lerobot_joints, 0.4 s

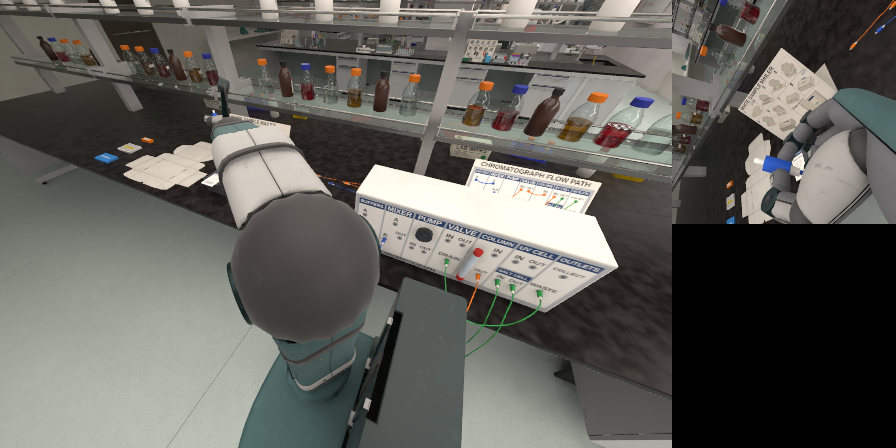R joints 38 -13 118 2 120, 501 -315 1333, 99 -11 6, -6 -82 -56, 2, tips 17 35 106, 20 57 108, 7 46 62. Torso joints 606. Base. Head -66 46. Camera -30 99 1559, 29 -64 -72, -91 -41 0
{"j1.pos": 37.6, "j2.pos": -13.1, "j3.pos": 118.0, "j4.pos": 2.4, "j5.pos": 120.3, "grip.pos": 2, "thumb_x.pos": 16.9, "thumb_y.pos": 34.8, "thumb_z.pos": 106.0, "index_x.pos": 19.7, "index_y.pos": 56.8, "index_z.pos": 107.9, "middle_x.pos": 6.5, "middle_y.pos": 45.8, "middle_z.pos": 61.8, "t1.pos": 605.9, "forward.pos": 0.0, "left.pos": 0.0, "turn_left.pos": 0.0, "pan.pos": -65.9, "tilt.pos": 45.7}

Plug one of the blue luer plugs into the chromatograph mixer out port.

{"j1.pos": 37.8, "j2.pos": -13.5, "j3.pos": 118.2, "j4.pos": 2.5, "j5.pos": 120.3, "grip.pos": 0, "thumb_x.pos": 18.0, "thumb_y.pos": 42.4, "thumb_z.pos": 102.0, "index_x.pos": 20.5, "index_y.pos": 48.9, "index_z.pos": 103.7, "middle_x.pos": 6.6, "middle_y.pos": 45.3, "middle_z.pos": 62.1, "t1.pos": 605.9, "forward.pos": -25.3, "left.pos": 0.0, "turn_left.pos": -0.1, "pan.pos": -65.7, "tilt.pos": 45.7}
